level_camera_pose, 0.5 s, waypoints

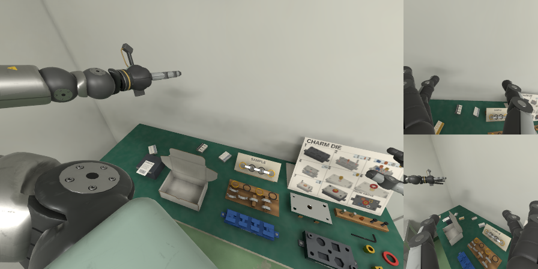R 395 265 199, -53 7 84, 84 11 53, 122, tips 0 -71 145, 23 102 129, 0 69 147, -23 102 129. L -149 220 576, 51 21 83, 86 -21 -47, 122, tips 0 71 145, 23 -102 129, 0 -69 147, -23 -102 129. Base. Camera 1655, 0 67 74, 100 0 0
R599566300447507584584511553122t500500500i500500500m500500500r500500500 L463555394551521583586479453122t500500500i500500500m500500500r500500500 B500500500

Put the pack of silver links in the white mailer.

R599566300447507584584511553088t500515499m500479499 L455570403527550582570431519088t500485500m500521500
